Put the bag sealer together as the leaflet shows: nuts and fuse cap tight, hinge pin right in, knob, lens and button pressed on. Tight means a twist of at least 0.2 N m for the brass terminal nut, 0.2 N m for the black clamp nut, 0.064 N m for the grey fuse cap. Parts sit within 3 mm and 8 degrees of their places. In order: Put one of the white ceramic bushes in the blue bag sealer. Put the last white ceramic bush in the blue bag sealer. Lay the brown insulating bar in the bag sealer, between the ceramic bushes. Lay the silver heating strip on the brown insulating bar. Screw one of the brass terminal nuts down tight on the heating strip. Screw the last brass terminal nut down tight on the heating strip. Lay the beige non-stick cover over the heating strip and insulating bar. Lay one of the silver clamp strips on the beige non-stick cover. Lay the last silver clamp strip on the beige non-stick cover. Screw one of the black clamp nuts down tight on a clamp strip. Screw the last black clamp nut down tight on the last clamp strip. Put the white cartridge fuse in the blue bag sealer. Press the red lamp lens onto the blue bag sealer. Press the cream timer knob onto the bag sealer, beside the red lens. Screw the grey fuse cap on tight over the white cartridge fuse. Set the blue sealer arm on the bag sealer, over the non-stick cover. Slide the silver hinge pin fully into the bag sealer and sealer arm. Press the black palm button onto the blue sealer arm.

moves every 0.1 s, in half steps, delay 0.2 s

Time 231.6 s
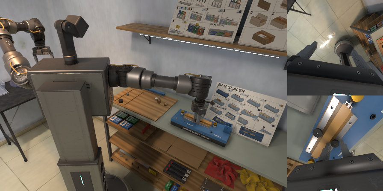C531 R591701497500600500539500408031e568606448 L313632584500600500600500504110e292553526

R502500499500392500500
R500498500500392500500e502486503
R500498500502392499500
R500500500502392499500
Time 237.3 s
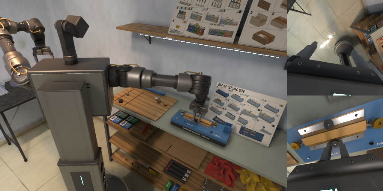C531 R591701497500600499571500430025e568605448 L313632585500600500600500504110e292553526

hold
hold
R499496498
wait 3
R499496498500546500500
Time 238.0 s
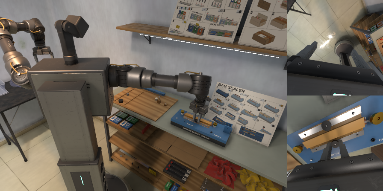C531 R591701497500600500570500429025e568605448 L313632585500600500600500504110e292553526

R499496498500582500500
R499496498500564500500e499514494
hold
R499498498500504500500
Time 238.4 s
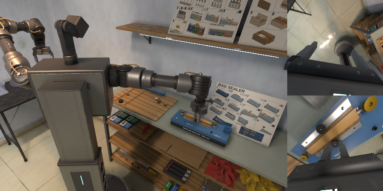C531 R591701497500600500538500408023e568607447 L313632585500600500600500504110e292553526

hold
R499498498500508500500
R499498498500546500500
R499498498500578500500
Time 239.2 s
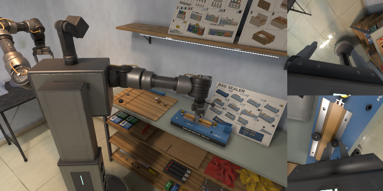C531 R591701497499600500498500400024e568608447 L313632585500600500600500504110e292553526

R500498500499502498510
hold
R500498500500502500500
hold
hold
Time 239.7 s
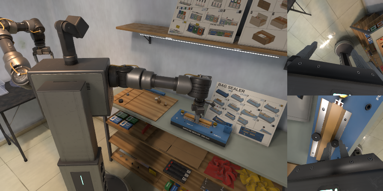C531 R591701497500600500497500400034e568608447 L313632585500600500600500504110e292553526

hold
R500492500
R498476501e498486497
R487468517500492500500e502468508 Le497498499
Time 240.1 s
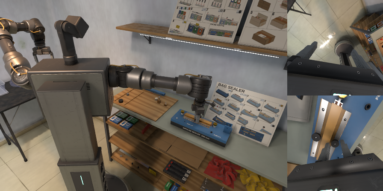C531 R591699497500600500497500400034e568608447 L313632585500600500600500504110e292553526

R470470544500478500500e509462530
R454480567500466500500e511474549
R448490580500462500500e513490557
R447498583500462500500
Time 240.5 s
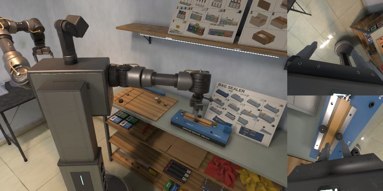C531 R584694508500600500515500401034e569602452 L313632584500600500600500504110e292553526

R447500583500462500500
R447502579500460500500
R446500581500460500500
R447502583500462500500
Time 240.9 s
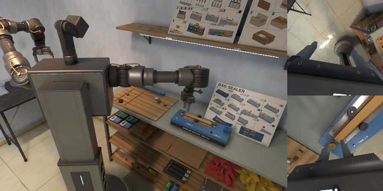C531 R574694523500600500539500408034e572604467 L313632585500600500600500504110e292553526

R446508581500462500500
R447514583500460500486
R446518581500460500500
R448520580500462500500
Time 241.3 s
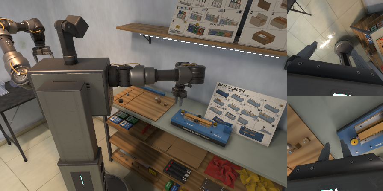C531 R563696541500600500565500424034e571608485 L313632585500600500600500504110e292553526

R446522581500462500500
R451520574500464500500e476514584
R458516563502470499500
R467510550503478501500
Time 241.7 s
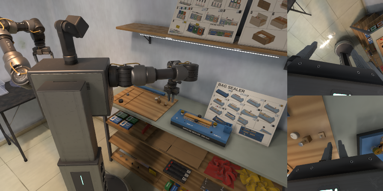C531 R551700558500600499583499445020e567612504 L313632585500600500600500504110e292553526

R479510531500484500500
R490506515500492500500
R497502507
hold
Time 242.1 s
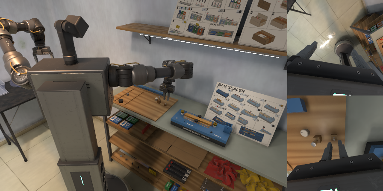C531 R546702566500600500590500456020e564614512 L313632585500600500600500504110e292553526

hold
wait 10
R500508500
R501518502500498500500
R501528502
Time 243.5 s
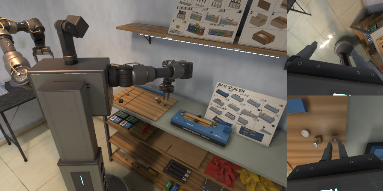C531 R546702566500600500589500455020e564614512 L313632585500600500600500504110e292553526

R500530500
R501526497
R500516500
R500508500
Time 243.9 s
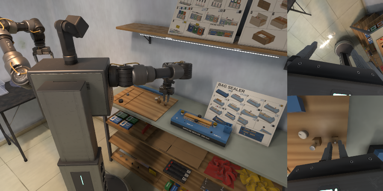C531 R547708566500600500590500456020e563617513 L313632585500600500600500504110e292553526

hold
hold
R500498500500500500486
hold
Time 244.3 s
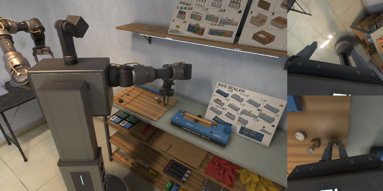C531 R547710566500600500590500456020e563617513 L313632585500600500600500504110e292553526

hold
hold
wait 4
R500488500
R499474498
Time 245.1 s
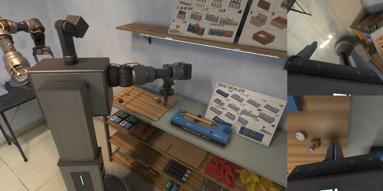C531 R547710566500600500590500456005e563617513 L313632585500600500600500504110e292553526

R500462496
R503456489
R515460458
R527468425500498500500
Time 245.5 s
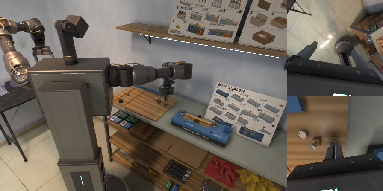C531 R547702565500600500590500456005e564614511 L313632585500600500600500504110e292553526

R535470407
R538470400500498500500
R541470401
R542472403498498501500
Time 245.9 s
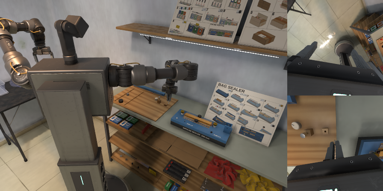C531 R553696550500600501590500457005e570609492 L313632585500600500600500504110e292553526

R544472403
R545472405498498501500
R552480404500498500500e492458402
R554490404500498500500e487444412
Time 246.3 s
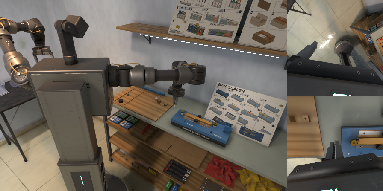C531 R562690529500600500591500458005e572603470 L313632585500600500600500504110e292553526

R558498407500498500500
R562502409500498500500
R566504411500498500500
R564506412500498500500
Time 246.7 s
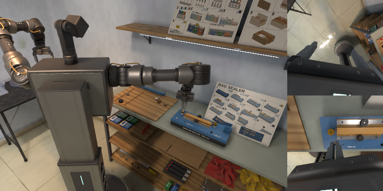C531 R574688508500600500592500460005e569593452 L313632584500600500600500504110e292553526

R567510413
R571514415501498497500
R573516419
R570518423500498500500e494506483
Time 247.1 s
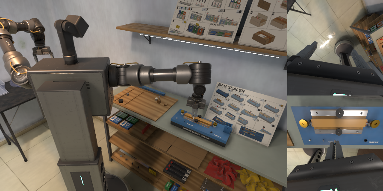C531 R588690490500600500592501461005e565589442 L313632584500600500600500504110e292553526

R562518432
R552516447499498498500
R537510464
R522506478
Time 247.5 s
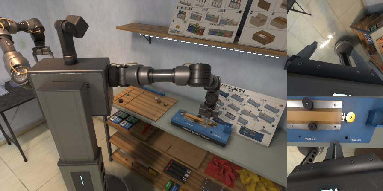C531 R602694474499600500593501462005e564590440 L313632584500600500600500504110e292553526

R510502489
hold
hold
hold
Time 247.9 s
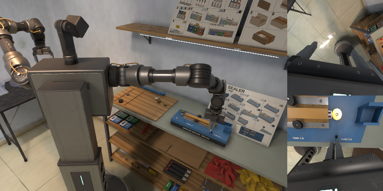C531 R607695470500600500593500463005e564591440 L313632585500600500600500504110e292553526

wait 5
R509502507500490500500
R517504513498480501500
R513504511498484501500
hold
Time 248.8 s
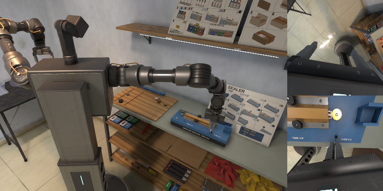C531 R608696471500600500595500470005e565591443 L313632584500600500600500504110e292553526

R502502499
R499506498
R499508498
R500508500
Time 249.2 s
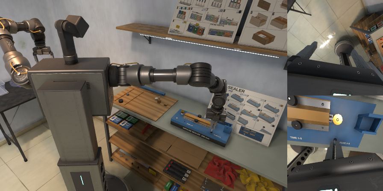C531 R609696471500600499596500472005e566591444 L313632585500600500600500504110e292553526

hold
hold
hold
hold
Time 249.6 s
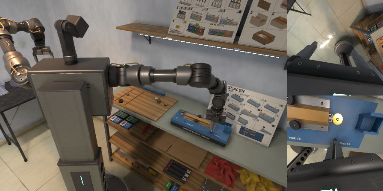C531 R609698471500600499596500472005e566592444 L313632585500600500600500504110e292553526

hold
R500508500
R500516500
R501518502
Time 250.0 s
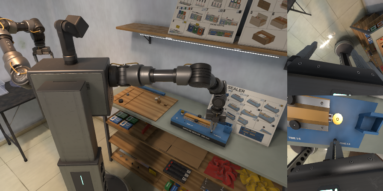C531 R609698471500600499596500472005e566592444 L313632584500600500600500504110e292553526

R501516502
R500514500
R499510498
R499506498
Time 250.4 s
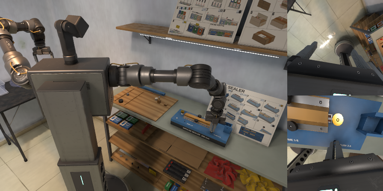C531 R609702472500600499596500472005e567594446 L313632585500600500600500504110e292553526

hold
hold
hold
R498500501500500500512
hold
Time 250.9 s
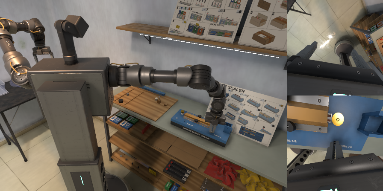C531 R609703471500600499596500472005e567595446 L313632585500600500600500504110e292553526

hold
hold
hold
hold
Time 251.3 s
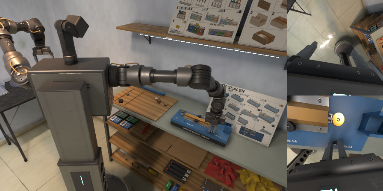C531 R609703471500600499596500472017e567595446 L313632585500600500600500504110e292553526

R498490501
R497476502
R478470513500498500511
R447474536500494500500
R423482554500492500500
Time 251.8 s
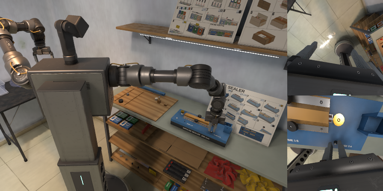C531 R608700472500600499596500472017e566592444 L313632585500600500600500504110e292553526

R412492563500490500500
R407500563501490502500e502508503
R408502565501490502500
R408504565501490502500
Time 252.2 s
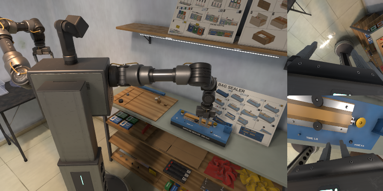C531 R589697485500600499598499479028e565590443 L313632585500600500600500504110e292553526

R407510563501488502500
R406512566500488500500
R408512565498490501500
R407510563499490503500
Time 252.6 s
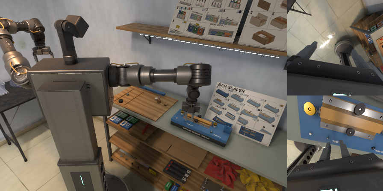C531 R572698497500600500599500486028e568593450 L313632584500600500600500504110e292553526

R407510563501490502500
R409516562500490500500
R410526564500490500500
R412526563500490500500
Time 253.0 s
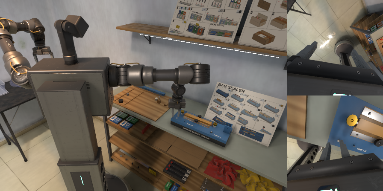C531 R549701513500600500600500495028e572600466 L313632584500600500600500504110e292553526

R408520565501490502500
R407514563501490502500
R405510564500488500500
R408508565500488500500e464546622
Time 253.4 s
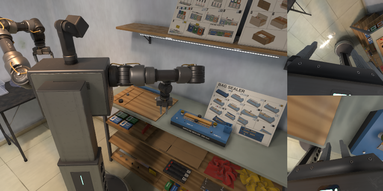C531 R533705525500600500600500501028e571612490 L313632585500600500600500504110e292553526

R405506567500490500500e454530628
R406504566500490500500e443510630
R407502563500490500500e435496625
R407500563500490500500e426482622
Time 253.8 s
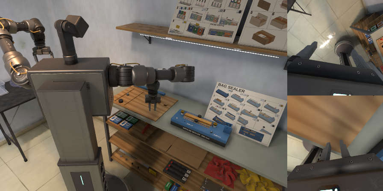C531 R510707541500600500599500510028e561619517 L313632585500600500600500504110e292553526

R405498564500488500500e417468618
R408498565500488500500e411470605
R408498565500490500500e413484588
R405500564500490500500
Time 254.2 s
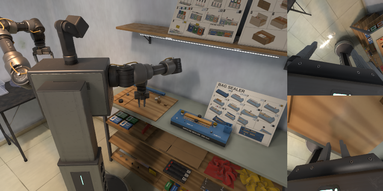C531 R492707553500600500598500518028e543614542 L313632585500600500600500504110e292553526

R407500563500490500500
R407500563501490502500
R407498563501490502500
R407498563500490500500
